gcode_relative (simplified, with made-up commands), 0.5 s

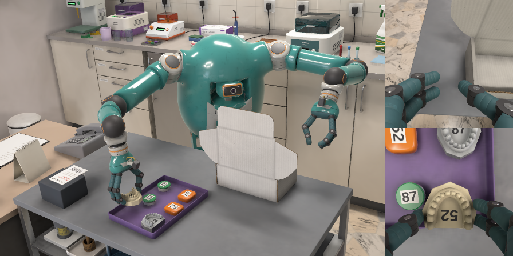R 614 -457 60, 15 9 -98, 65 -75 3, 62, tips 0 -40 145, 12 39 146, -12 39 146. L 626 168 164, 48 -47 -74, -69 -72 0, 24, tips 0 21 146, 12 -20 147, -12 -20 147. Base. Camera 1892 -422 853, -90 13 -41, 17 98 -7

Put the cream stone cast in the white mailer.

T1 G91 G1 X-65.3 Y76.1 Z35.7 A2.3 B-1.2 C-2.4 S46.8
T2 G91 G1 X0.0 Y0.0 Z0.0 A0.0 B0.0 C0.0 S24.1
